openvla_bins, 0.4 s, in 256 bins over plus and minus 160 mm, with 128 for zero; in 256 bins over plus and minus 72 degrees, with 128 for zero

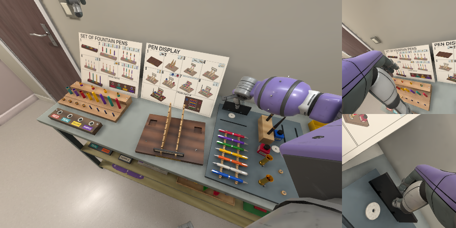R 349 -42 722, 33 67 67, 15 -74 66, 0, tips 17 41 123, 22 57 125, 5 54 125, -12 50 121. L -225 -268 336, 0 64 77, 36 71 -60, 96, tips 15 12 123, 21 -106 124, 4 -106 125, -13 -107 122. Base. Head -21 50. Camera 590, 0 -64 -77

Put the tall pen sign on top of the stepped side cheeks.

128 83 74 128 128 128 0 128 128 128 128 128 128 128 128 128 128 129 129 128 128 128 128 128 128 255 128 128 128 128 128 128 128 128 128 128 128 128 128 128 128 128 128
